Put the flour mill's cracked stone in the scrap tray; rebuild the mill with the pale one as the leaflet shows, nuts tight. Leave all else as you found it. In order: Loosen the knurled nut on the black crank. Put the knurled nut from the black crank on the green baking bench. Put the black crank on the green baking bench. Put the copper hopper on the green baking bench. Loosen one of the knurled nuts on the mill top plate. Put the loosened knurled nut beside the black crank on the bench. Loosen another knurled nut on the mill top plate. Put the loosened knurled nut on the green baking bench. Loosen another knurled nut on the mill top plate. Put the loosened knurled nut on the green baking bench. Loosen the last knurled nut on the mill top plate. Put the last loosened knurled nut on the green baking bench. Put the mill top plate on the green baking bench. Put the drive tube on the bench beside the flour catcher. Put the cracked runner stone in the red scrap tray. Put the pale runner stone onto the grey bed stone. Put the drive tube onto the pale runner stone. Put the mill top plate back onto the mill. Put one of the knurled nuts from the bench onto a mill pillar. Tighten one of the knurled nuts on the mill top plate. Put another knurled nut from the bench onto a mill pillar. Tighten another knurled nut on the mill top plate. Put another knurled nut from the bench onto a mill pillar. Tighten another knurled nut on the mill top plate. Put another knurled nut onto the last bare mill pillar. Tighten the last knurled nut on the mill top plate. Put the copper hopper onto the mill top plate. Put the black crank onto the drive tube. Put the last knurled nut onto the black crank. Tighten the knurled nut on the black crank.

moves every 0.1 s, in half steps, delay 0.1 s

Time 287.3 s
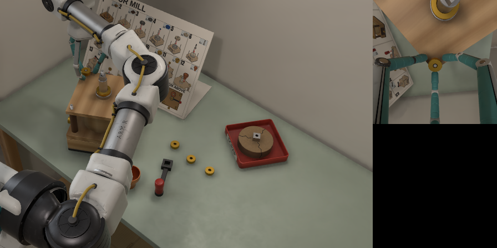C548 R445774546500600500407500464035t500476700i520512700m479512699e492706467

R498498499500358500500t500503500i497498500m502499501
R498498499500400500500t500506500i495497500m503498501
R497498498500454500500i495497500m504498500
R497498498500530500500t500504500i496498500m505497500
R497498498500592500500t500505499i494497498m507496498e497494500
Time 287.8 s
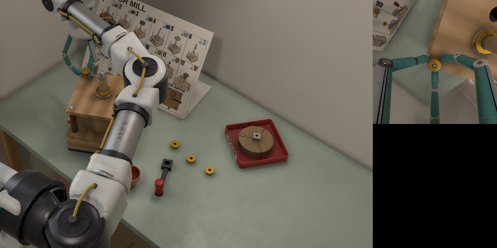C548 R445774546500600499467499406026t500481700i516509700m482511700e492708467

R498498499501630498500t500509497i489494496m511493496
R498498499501646498500t500511496i487493495m511492495
R498498499501648498500i487493495m511491495e497488498
R498498499500650500500t500511496i485492494m513490495
R498496499500650500500t500512496i483491493m515488494
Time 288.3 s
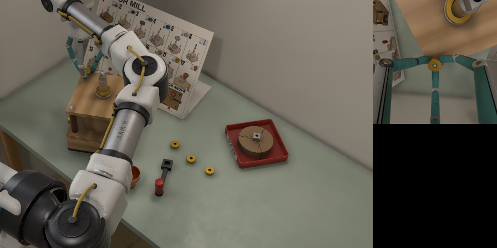C548 R444775546500600500407500464022t500483699i515508699m485510699e492706467

R498498499500650500500i482490493e497490498
R500496500500650500500
R500496500500650500500e494484498
R500496500500650500500
R501496498500650500500e494482498
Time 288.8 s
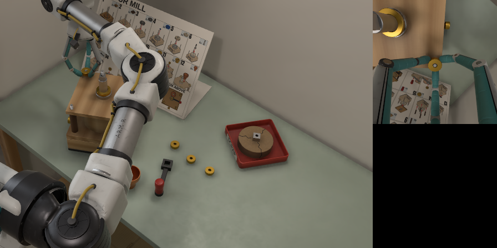C548 R444775546500600500427500568022t500483699i515508699m485510699e491703466

R501498498500650500500
R501496498500650500500e491480498
R501496498500650500500t500513496i482492493m513488494
R501496498500650500500e488478499
R501496498500650500500
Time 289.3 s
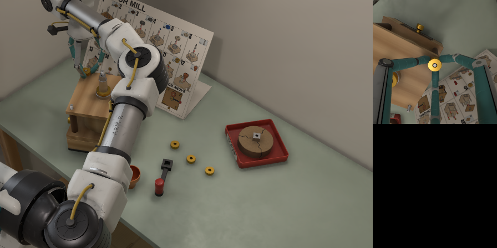C548 R444775546500600500530500596022t500483699i515508699m485510699e490699466

R502496497498650499500e486474495
R502496497498650499500
R501496496500650500500
R501498496501650498500e485478496
R501496496500642500500
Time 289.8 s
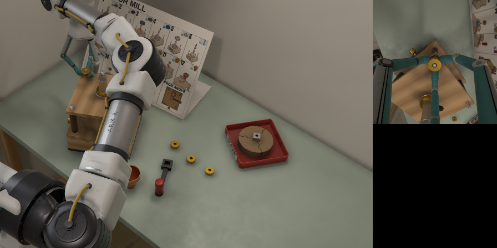C548 R444775546500600500599500515022t500483699i515508699m485509699e488694465

R501496496500600500500
R500496497500552500500
hold
Rt500512496i485492494m513490495
hold
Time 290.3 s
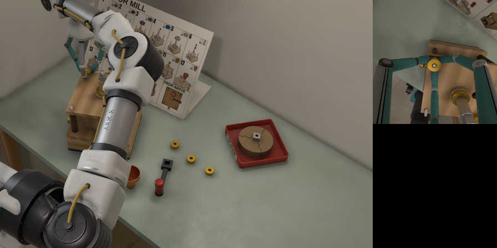C548 R444775546500600500587500451022t500482699i514508699m484509699e487691464

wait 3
R502496494
hold
hold
Rt501514496i484492494m514490495
hold
hold
R499496494500502500500t500507498i492496497m507495497
R499496494500494500500t500500499i499500500m500500499
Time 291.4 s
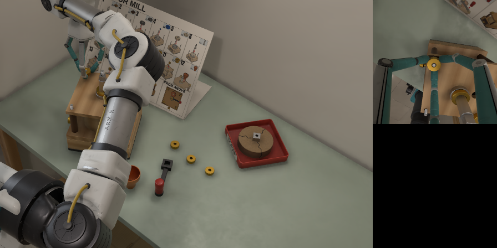C548 R445775546500600500587500450022t500481699i514507699m484508699e487690464

R499496494500452500500t500499500i501501500m499501500e500508503
R498496496500404500500t500499500i501501500m498501500
R500496497500370500500t500499500i501501499m498501500
R498498499500356500500t500498499i502500499m497501500e511530506
R500498497500352500500t500498500m498501500
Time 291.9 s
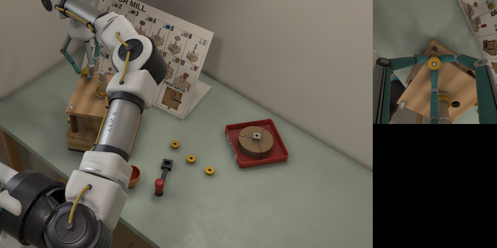C548 R445774546500600500600500504028t500478699i517509699m482509699e488693464

R498498499500350500500t500499500i501500500
R498500499500350500500t500501500e506528505
R498500499500350500500
R498498499501350498500t500501500i499499500
R497496498500352500500e503522502
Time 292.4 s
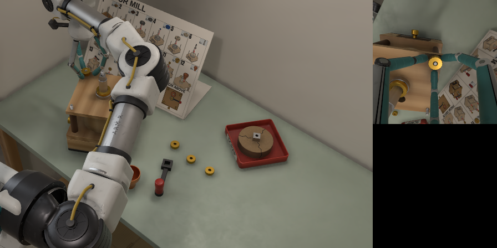C548 R445775546500600500540500592031t500478699i519510699m480510699e491698465

R498498499500352500500i498498500
R500498497500350500500
R498500496500350500500e502520504
R498498499501350498500i498498499
R498498499501350498500i498498499
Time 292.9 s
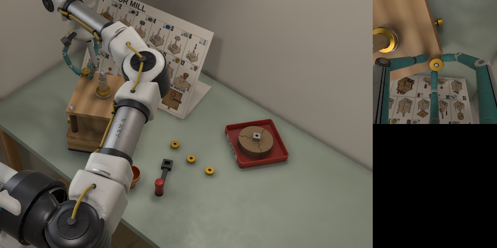C548 R445775546500600500435500576031t500478699i519510699m480510699e492703466

R498498499500350500500i497498499e498516503
R498498499500352500500
R498496499500352500500
R497498498500350500500e499516502
R498500499500350500500i500501500
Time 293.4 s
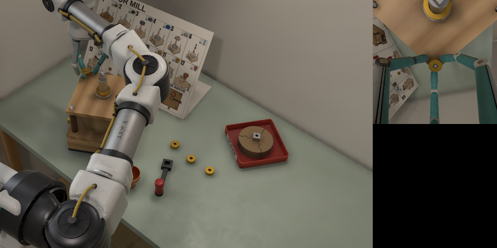C548 R445774546500600500403500475029t500478699i517508699m480510699e493706466

R497498498501350498500i501501500m501500500e499512502
R497498498501358498500t500501500i499501501m500502500
R498498499501398498500t500504501i497500501
R498498499500454500500
R498498499500530500500t500504500e498496499
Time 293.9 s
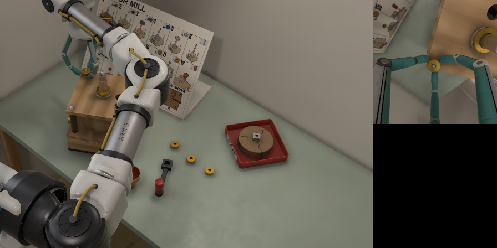C548 R445774546500600500466500406028t500480700i515509700m480512699e493708467

R497498498500592500500t500503498i495497498m505497499
R497498498500630500500t500507497i490494496m511494497e496488499
R497498498500646500500t500507497i490494496m511494497
R498498499500648500500t500508498i488496496m510492497e496488499
R498498499500650500500t500508498i486496496m510490496
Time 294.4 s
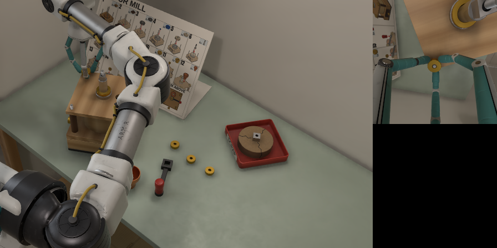C548 R445775545500600500411500454022t500483698i514506699m483512699e493707467

R500498500500650500500t500509498i484495495m512488496e496488499
R500498500500650500500t500510497i482493494m513487495
R500498500500650500500i481493493m514486494e494488501
R502498501500650500500
R503498502500650500500e494484498
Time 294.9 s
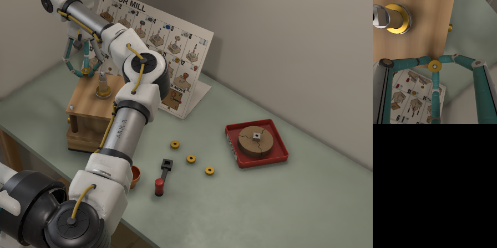C548 R444775545499600500420500559022t500484698i514507699m483512699e492704466

R504498501498650499500
R504498501498650499500i481495494m513486495e488482499
R506498499500652497500
R507496498501652498500i481495493m512485494e493480500
R507498498501650498500i480495493
